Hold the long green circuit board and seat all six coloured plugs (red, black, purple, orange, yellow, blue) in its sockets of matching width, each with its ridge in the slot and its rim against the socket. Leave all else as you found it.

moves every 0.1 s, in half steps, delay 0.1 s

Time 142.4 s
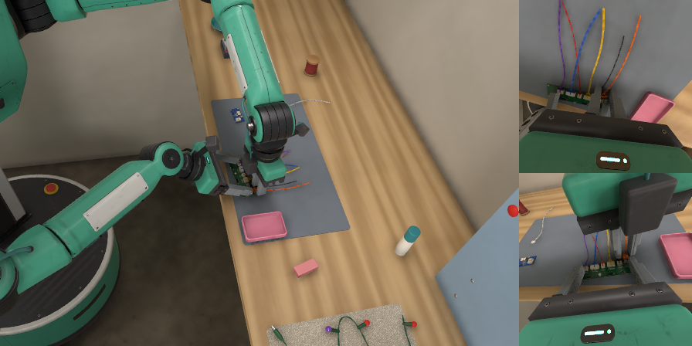C552 R515712415579553529535500406085e412679327 L526713407500600500543500410017e490632488

hold
L500500500500500500497
hold
L500500498500500500497
L498500498500500500497
L498500498500500500497
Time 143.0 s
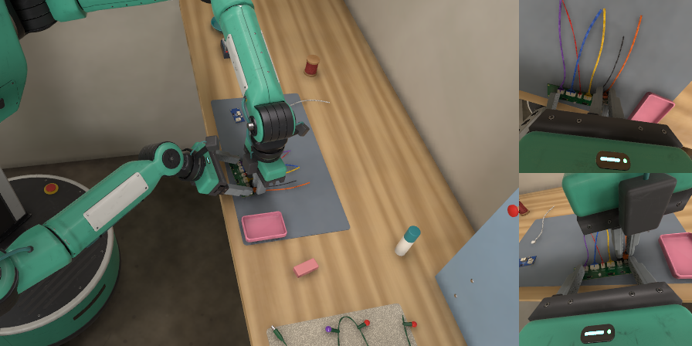C552 R515712415579553529535500406085e412679327 L526713407500600500544500410011e490632488

L500500500500500500497
L500500500500500500497
L500500500500500500497
L498500500500500500497
L500498498500504500497
L501496496500512500497
L501496494500520498504
L501498494500528498500
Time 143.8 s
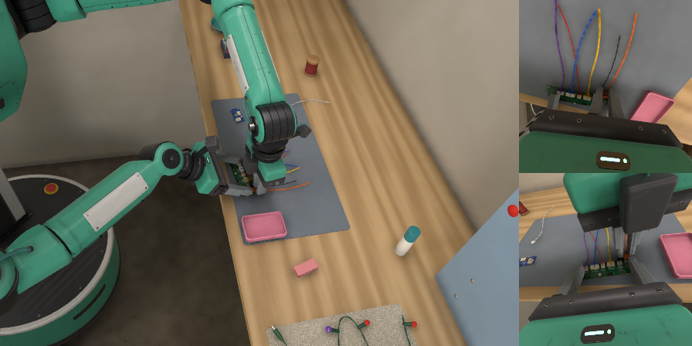C552 R515712415579553529535500406085e412679327 L527712406500600500536500407011e490633488

L501498494500532500500
L501498494500532500500
L501498494500528500500
L501498494500522500500
L499498496500514500500
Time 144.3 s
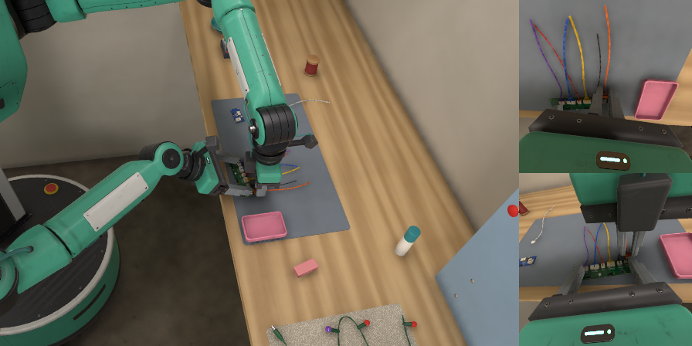C552 R515712415579553529535500406085e412679327 L527712405500600500509500400011e490634486

hold
L498500500500496500500
L498500500500488500500
L497500503500478500500
L497498505500470500500
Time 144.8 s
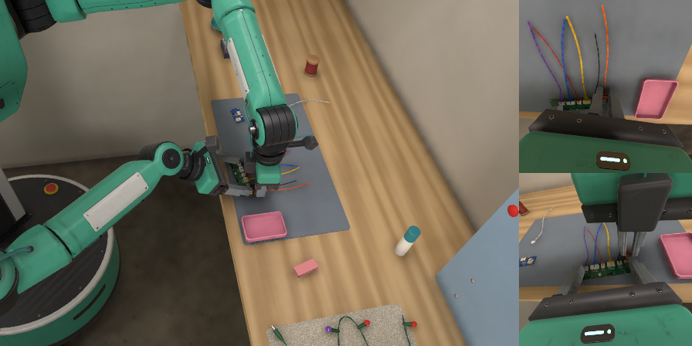C552 R515712415579553529535500406085e412679327 L527712405500600500516500401011e490634487

L497498505500472500500e498490500
L497498503500476500500
L496498501500484500500
hold
hold
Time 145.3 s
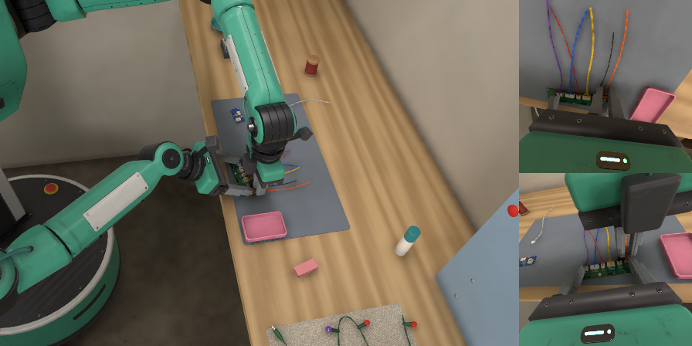C552 R515712415579553529535500406085e412679327 L526712406500600500534500406011e490632487

hold
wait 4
L498498500502514500490
L498500500502528500500
L498500498500522500500
hold
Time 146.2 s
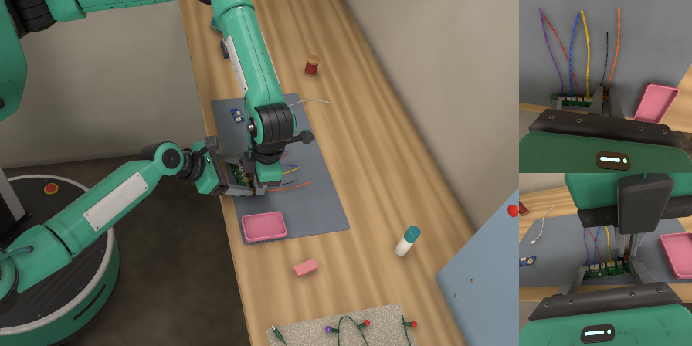C552 R515712415579553529535500406085e412679327 L526712406500600501521501402011e490633487

hold
L498500498500500500510
L498500498502500500504
hold
hold
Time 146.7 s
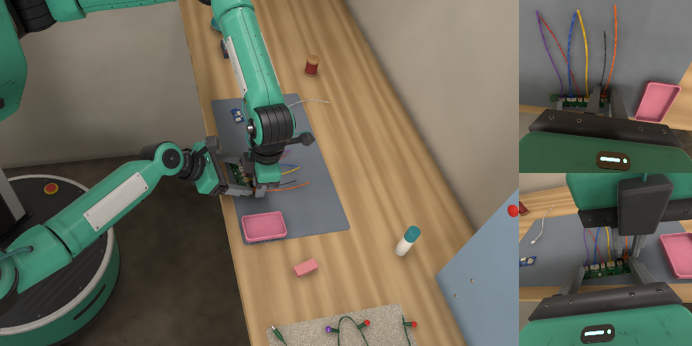C552 R515712415579553529535500406085e412679327 L526713406500600501520501402015e490633487

hold
hold
hold
hold
L498498500500498500500
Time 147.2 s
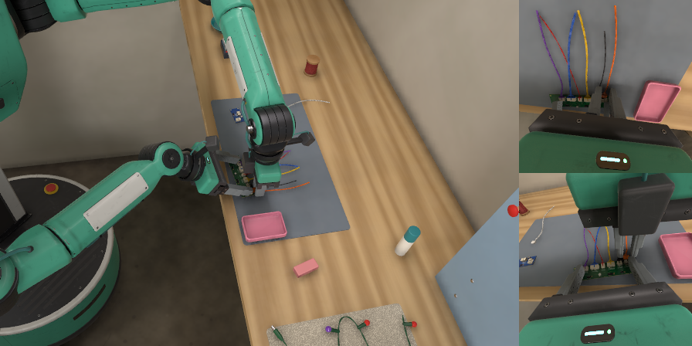C552 R515712415579553529535500406085e412679327 L526713406500600501520501402015e490633487

L498494500498488500500
L500492500498480500507
L505492503500480500500
L509492504500484500500
L507494503500490500500
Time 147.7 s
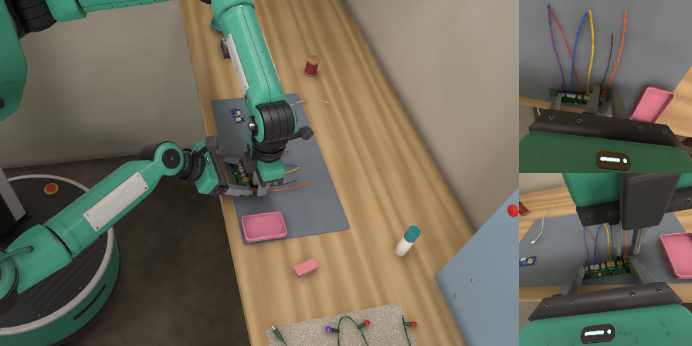C552 R515712415579553529535500406085e412679327 L527711406500600500534500406022e490632488

hold
hold
hold
hold
hold
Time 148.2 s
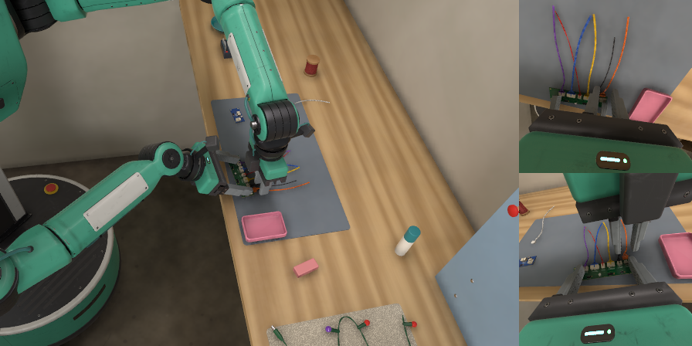C552 R515712415579553529535500406085e412679327 L528711406500600500536500407022e490632488

hold
L494504499500500500495
L490508500
L492510502
L496508501
hold
